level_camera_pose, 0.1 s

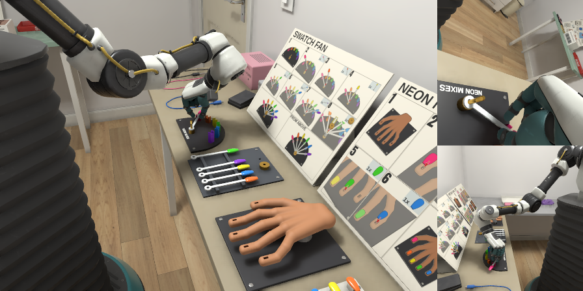R -70 481 939, 3 95 30, -96 -6 28, 4, tips 15 33 124, 16 60 125, 7 45 66, -10 42 59, -22 41 54. Base. Camera 1299, 0 54 84, 100 0 0
R483620485503595530404494528004t500500500i500500500m500500500r500500500l500500500 B500500500

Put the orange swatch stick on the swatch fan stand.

R483615483503596529405493531004m500499504r501497504l500499502
